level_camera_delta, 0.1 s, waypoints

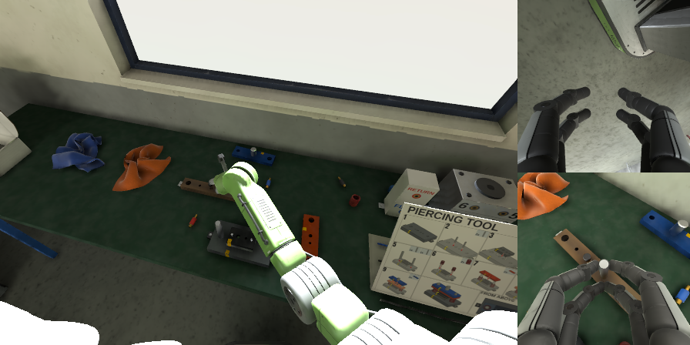R -129 696 536, -32 77 56, 87 0 50, 9, tips 19 -12 145, 18 13 145, -18 5 146, -18 -4 146. L -364 1069 -131, 1 95 -31, 78 -20 -60, 39, tips 18 28 147, 18 -28 146, -18 -28 146, -18 28 147. Base. Head 0 50. Camera 1643, 0 77 64, 100 0 0

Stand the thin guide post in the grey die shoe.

R499481500500499500491t500523488i500467480m500463474r500537474 L500500499500501500501t500500500i500500500m500500500r500500500 B501500500 E499499
